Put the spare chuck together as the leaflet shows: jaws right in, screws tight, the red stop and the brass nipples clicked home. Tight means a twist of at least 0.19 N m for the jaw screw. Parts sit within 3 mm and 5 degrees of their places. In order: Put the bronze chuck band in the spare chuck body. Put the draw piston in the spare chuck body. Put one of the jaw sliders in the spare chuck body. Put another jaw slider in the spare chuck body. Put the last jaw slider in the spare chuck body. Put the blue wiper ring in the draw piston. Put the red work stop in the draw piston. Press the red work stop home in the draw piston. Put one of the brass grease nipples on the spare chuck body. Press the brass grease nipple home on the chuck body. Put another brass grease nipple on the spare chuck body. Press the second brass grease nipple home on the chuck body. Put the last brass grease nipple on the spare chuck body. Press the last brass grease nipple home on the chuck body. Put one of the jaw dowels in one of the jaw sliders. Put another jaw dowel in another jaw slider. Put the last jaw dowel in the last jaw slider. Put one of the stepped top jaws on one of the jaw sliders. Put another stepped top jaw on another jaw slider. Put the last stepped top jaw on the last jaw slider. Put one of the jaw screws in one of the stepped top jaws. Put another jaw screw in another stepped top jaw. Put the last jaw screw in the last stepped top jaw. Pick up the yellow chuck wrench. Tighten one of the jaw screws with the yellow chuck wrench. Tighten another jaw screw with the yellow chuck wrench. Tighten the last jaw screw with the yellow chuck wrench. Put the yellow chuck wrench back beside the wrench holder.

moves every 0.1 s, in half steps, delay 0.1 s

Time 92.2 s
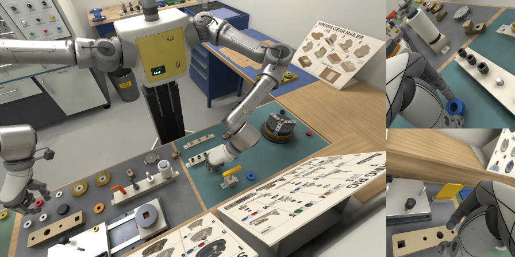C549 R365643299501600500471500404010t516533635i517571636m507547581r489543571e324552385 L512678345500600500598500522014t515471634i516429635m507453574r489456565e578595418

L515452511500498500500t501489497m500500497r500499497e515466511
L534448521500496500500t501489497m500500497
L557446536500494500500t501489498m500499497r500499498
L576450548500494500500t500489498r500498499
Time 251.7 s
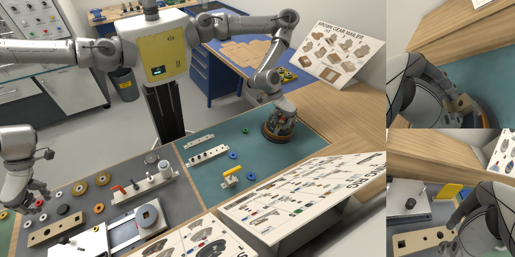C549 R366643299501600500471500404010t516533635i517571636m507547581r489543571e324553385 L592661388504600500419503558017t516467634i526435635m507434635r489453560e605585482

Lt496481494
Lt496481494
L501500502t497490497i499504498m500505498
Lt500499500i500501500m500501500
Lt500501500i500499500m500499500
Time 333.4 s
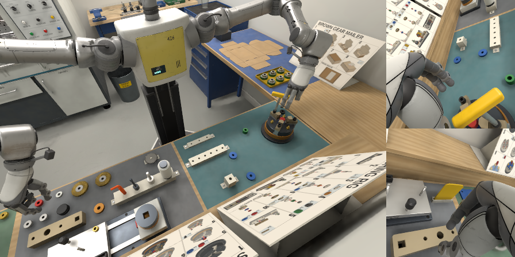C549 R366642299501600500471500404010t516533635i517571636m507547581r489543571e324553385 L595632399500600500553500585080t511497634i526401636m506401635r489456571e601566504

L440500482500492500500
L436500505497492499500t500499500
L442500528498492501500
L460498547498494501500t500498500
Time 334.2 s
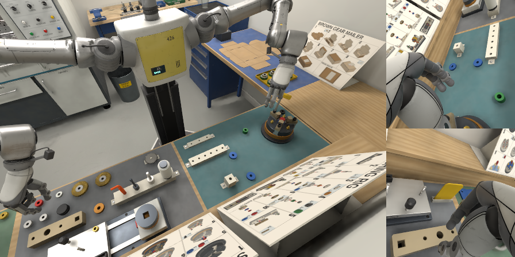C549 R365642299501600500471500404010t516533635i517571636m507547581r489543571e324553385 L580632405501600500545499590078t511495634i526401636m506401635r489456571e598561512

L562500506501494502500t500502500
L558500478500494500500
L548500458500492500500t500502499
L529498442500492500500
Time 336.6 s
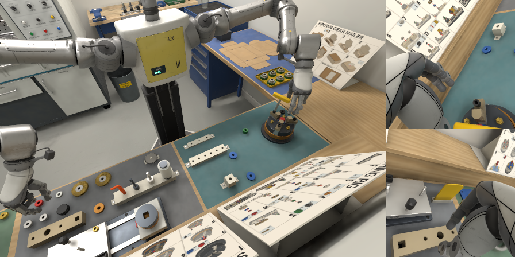C549 R366642299501600500471500404010t516533635i517571636m507547581r489543571e324553385 L595633392500600501515499599081t511499633i526401636m506401635r489456571e601567503

L440500510498494501500
L449500534498492501500t500498501
L464500552500492500500t500498501
L489500562500492500500
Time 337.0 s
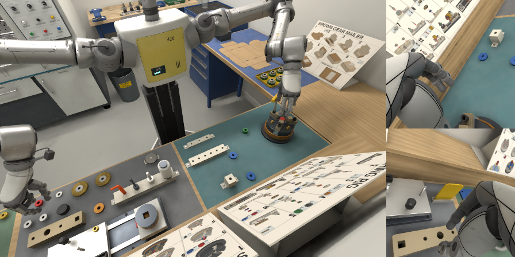C549 R366643299501600500471500404010t516533635i517571636m507547581r489543571e324553385 L585633391500600500511500599080t511497634i526401636m506401635r489456571e601567503

L512500564500494500500
L535500553500494500500t500501499
L555500537501494502500
L564500512501492502500t500502499
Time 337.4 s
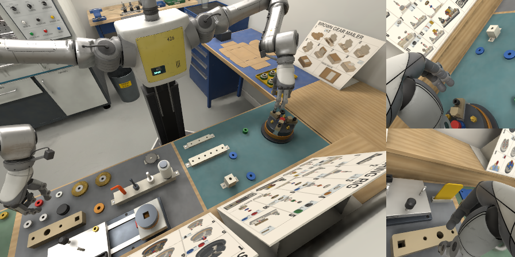C549 R365642299501600500471500404010t516533635i517571636m507547581r489543571e324553385 L585633403501600500505500600077t511495634i526401636m506401635r489456571e597561514

L565500490500492500500t500502500
L553498465500492500500t500502500
L536498450500494500500
L510498441499494498500
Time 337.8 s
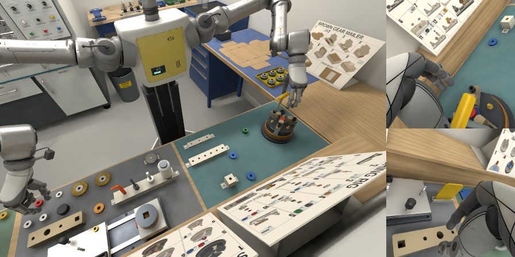C549 R366642299501600500471500404010t516533635i517571636m507547581r489543571e324553385 L597633402500600500499500600080t511497634i526401636m506401635r489456571e597562513

L486498441499492498500
L463498454499492498500
L449500472499492498500
L442500499499494498500
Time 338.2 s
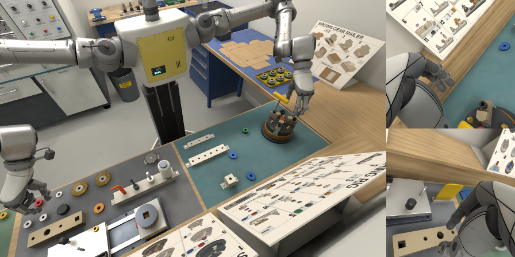C549 R366642299501600500471500404010t516533635i517571636m507547581r489543571e324553385 L596634390500600501494499600080t511498633i526401636m506401635r489456571e601569503

L441500520498494501500t500499501
L457498544498492501500t500498501
L475498559500492500500
L501500564500494500500
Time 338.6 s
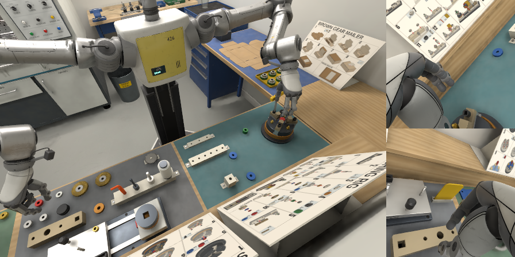C549 R366643299501600500471500404010t516533635i517571636m507547581r489543571e324553385 L586634391500600500490500599079t511497634i526401636m506401635r489456571e601569504

L523500560500494500500t500501499
L545500545501494502500
L560500528501492502500t500502499
L562500506500492500500
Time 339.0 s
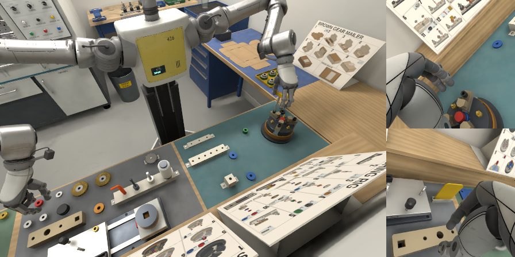C549 R365642299501600500471500404010t516533635i517571636m507547581r489543571e324553385 L589634404501600500484500599078t511495634i526401636m506401635r489456571e597562515

L556500489500494500500t500502500
L541498478500496500500
L526498477
L509498496499498498500
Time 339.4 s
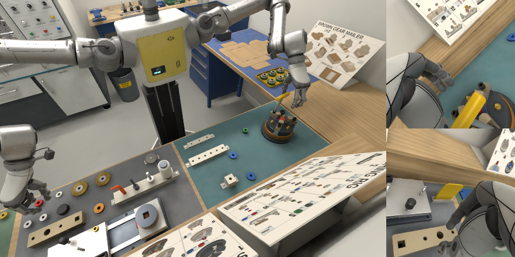C549 R366642299501600500471500404010t516533635i517571636m507547581r489543571e324553385 L599634403500600500480500598080t511498633i526401636m506401635r489456571e597563514

L497498520
L480498531t500499500
L466496530t500497500i500501500m500501500
L459498526t501494500i500504500m500505500
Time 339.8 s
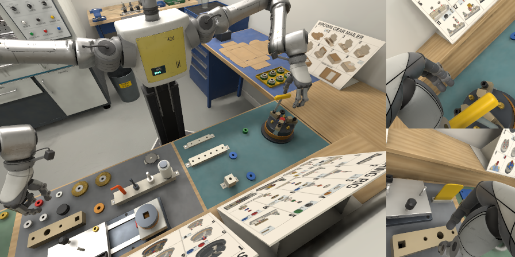C549 R366642299501600500471500404010t516533635i517571636m507547581r489543571e324553385 L600634404501600500479500598080t511498634i526401636m506401635r489456571e596561516

L462500525t501492500i500508500m500508500
L474500516t502490500i500510500m500510500
Lt502489501i500510500m500511500
L497500503t502489501i500510500m500511500
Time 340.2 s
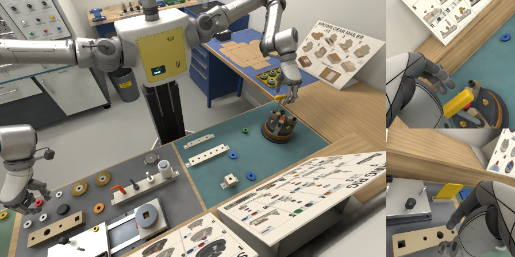C549 R366643299501600500471500404010t516533635i517571636m507547581r489543571e324553385 L593634408501600500479500598067t512491634i526408636m506408635r489456571e594559519

Lt500497500i500505500m500505500
Lt500498500i500505500m500505500
Lt501497500i500506500m500505500
hold
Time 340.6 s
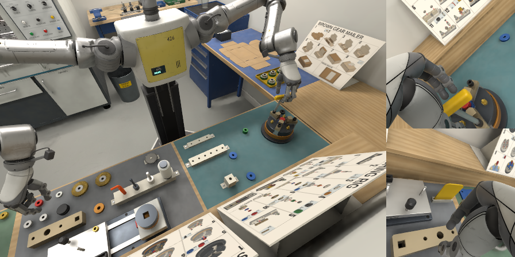C549 R366642299501600500471500404010t516533635i517571636m507547581r489543571e324553385 L592634409501600500479500598046t513481634i526418636m506419635r489456571e594559519

Lt501495500i500506500m500505500
Lt501495500i500506500m500505500
Lt501495500i500506500m500505500
Lt501495500i500506500m500505500
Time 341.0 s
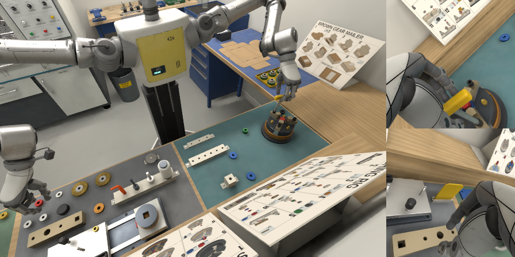C549 R366642299501600500471500404010t516533635i517571636m507547581r489543571e324553385 L592634409501600500479500598035t514476634i526425636m506425635r489456571e594559519

Lt501495500i500506500m500505500
Lt501495500i500506500m500505500
Lt501495500i500506500m500505500
Lt501495500i500506500m500505500
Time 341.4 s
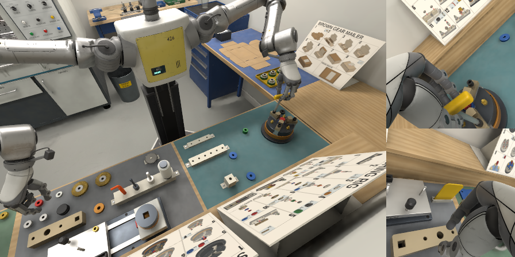C549 R366642299501600500471500404010t516533635i517571636m507547581r489543571e324553385 L592634409501600500479500598019t515469634i526434636m506433635r489456571e594559519

Lt501495500i500507500m501505500
Lt500500499i499501499m501505500
Lt500497499i499504498m500501499
Lt503478493i497512496m499508496r500500499
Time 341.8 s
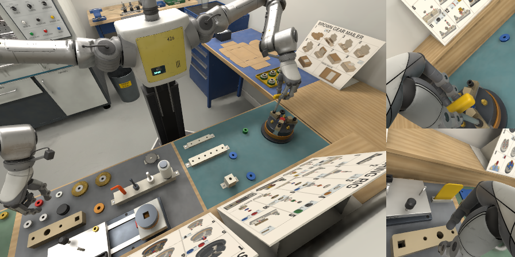C549 R366642299501600500471500404010t516533635i517571636m507547581r489543571e324553385 L592634409501600500479500598013t516467635i527438637m507438636r489456571e594559519

Lt505458482i496521492m498516491r500500497
Lt508447468i494528485m498524485r500500497
Lt508448469i492528485r500500497
Lt508448468m499525485r500500497
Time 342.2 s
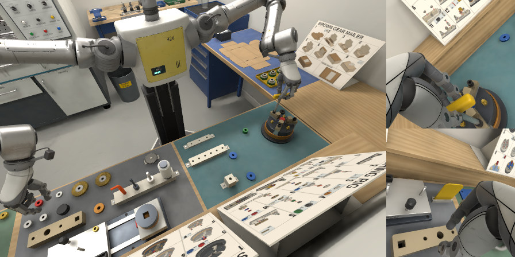C549 R366643299501600500471500404010t516533635i517571636m507547581r489543571e324553385 L592634409501600500479500598009t516465634i528440636m505439635r489456568e594559519

Lt508449469i493529485r500500497
Lt508449469r500500497
Lt508449469r500499497
L499498503500502500500t508449469r500499497
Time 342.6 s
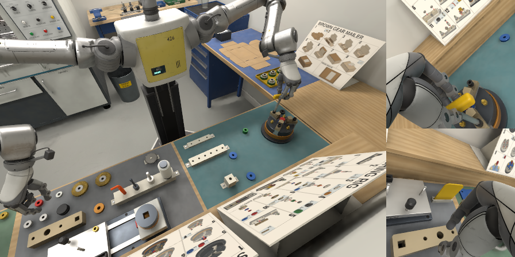C549 R366642299501600500471500404010t516533635i517571636m507547581r489543571e324553385 L592634409501600500479500598009t516464634i526439636m507439635r489456565e594559519

L500498504502526499500t508449469
L501500504502556499500t508449469r500499498
L503500503501574502500t508449469
L503500501501578502500t508449469r500498499
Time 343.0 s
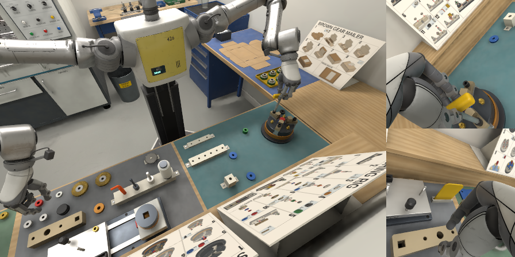C549 R365642299501600500471500404010t516533635i517571636m507547581r489543571e324553385 L592634409501600501497499600009t516464634i526439636m507439635r489455561e594558519

L501500502501582502500t508449469e519514461
L499498503502588499500t508449469
L498498501503590501500t507449469
L498498501501584502500t507449469
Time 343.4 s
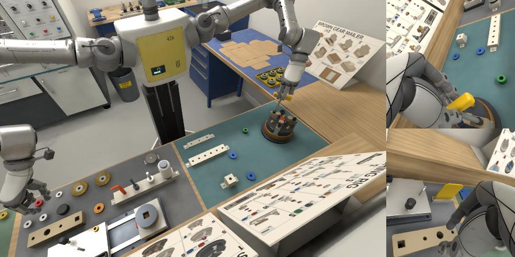C549 R366642299501600500471500404010t516533635i517571636m507547581r489543571e324553385 L592634409501600500552499585009t516464634i526439636m507439635r489453560e597560513

L501498502501572502500t507449469
L501498502502560499500t507449469i493530484m498524485
L501498502502550499500t507449469
L503498501502538499500t507449469
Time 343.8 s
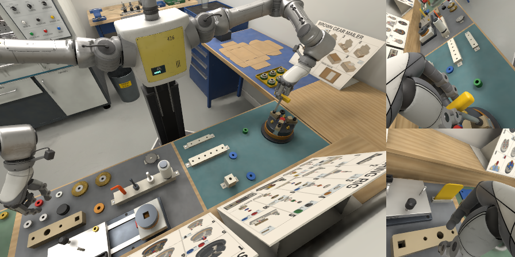C549 R366642299501600500471500404010t516533635i517571636m507547581r489543571e324553385 L592634409500600499588500548009t516465634i526439636m507440635r489453560e601567502

L503498501502528499500t507449469e506508470
Lt507449469m499523486
Lt507449469
Lt507449469
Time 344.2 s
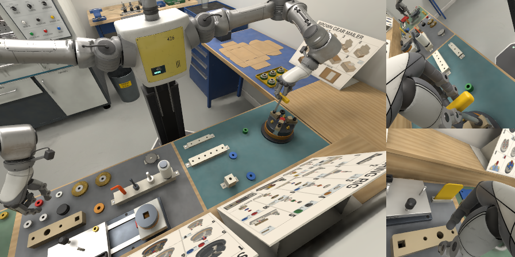C549 R366643299501600500471500404010t516533635i517571636m507547581r489543571e324553385 L592634409500600500595500531009t516465634i526439636m506440635r489453560e602569497

Lt507449469
L503500501499498498500t507449469
L503498501499484498500t507449469
L501498502500476500500t507449469
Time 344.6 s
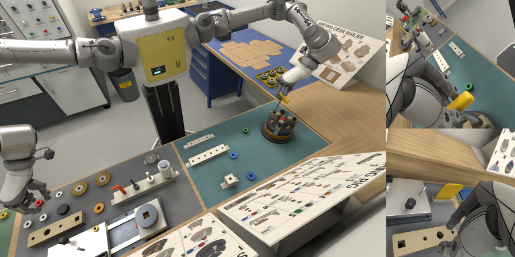C549 R366642299501600500471500404010t516533635i517571636m507547581r489543571e324553385 L592634409500600500594500533009t516465634i526439636m507440635r489453560e602569497

L501498502502482499500t507449469
L501496502501490497500t507449469
L501490502t507449469i492529485
L501482504t507449469
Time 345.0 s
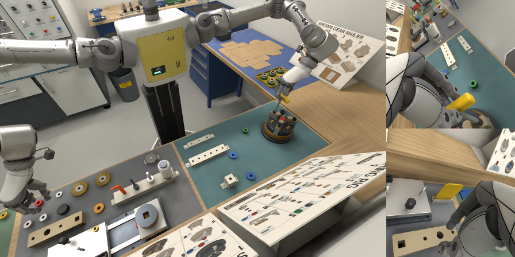C549 R366642299501600500471500404010t516533635i517571636m507547581r489543571e324553385 L592634409500600501590499544009t516465634i527440636m507440635r489453560e602568500

L500474504t507448469
L499472503500498500500t507448469m498524485
L498476494498492501500t507448469
L497480482497484499500t507448469
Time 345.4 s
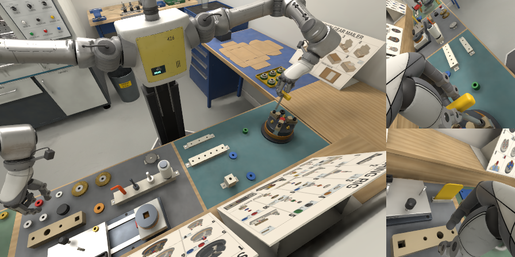C549 R366642299501600500471500404010t516533635i517571636m507547581r489543571e324553385 L592629409501600500589499545009t516465634i527440636m507439635r489453560e601566501

L494484468497476499500t507448469
L493488458497468497500t507448469
L490494452495464498500t507448469
L490496450495464498500t507448469
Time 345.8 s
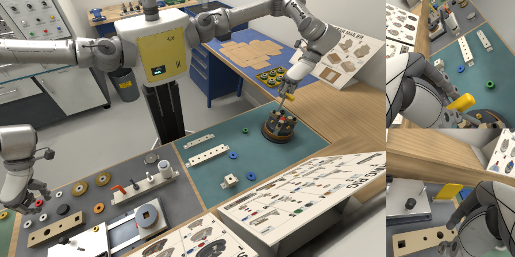C549 R366642299501600500471500404010t516533635i517571636m507547581r489543571e324553385 L591626401502600499579499561009t516465634i527440636m507439635r489453560e601565500

L490498450495464498500t507448469
L490500452496464495500t507448469
L492504456496468495500t507448469
L492504462495474498500t507448469
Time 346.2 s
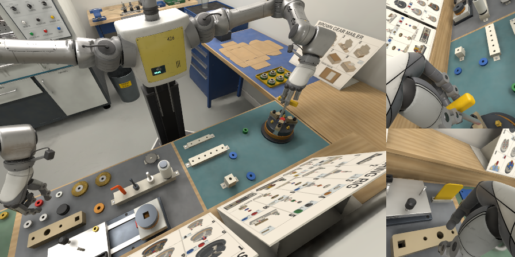C549 R366642299501600500471500404010t516533635i517571636m507547581r489543571e324553385 L590626392504600498564499577009t516465634i527440636m507439635r489453560e602566497

L495504476495480498500t507448469
L496504489497488499500t507448469e501498491
L497502497t507448469
L498498501497498499500t507448469
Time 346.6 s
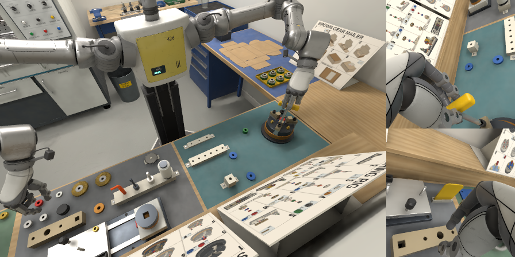C549 R366642299501600500471500404010t516533635i517571636m507547581r489543571e324553385 L589628386506600497551500586009t516465634i527440636m507439635r489453560e603567495

Lt507448469
Lt507448469
L501500502t507448469
L501504502t507448469
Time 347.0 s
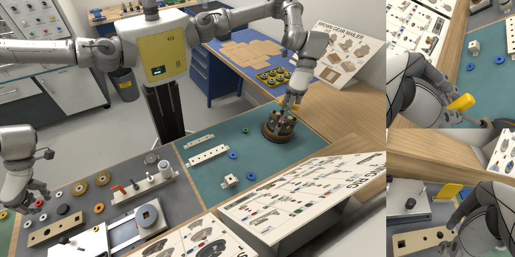C549 R366642299501600500471500404010t516533635i517571636m507547581r489543571e324553385 L589628386506600496551500586009t516465634i527440636m507439635r489453560e602566495

L499506503t507448469
L499508503t507448469
L499506503t507448469
Lt507448469
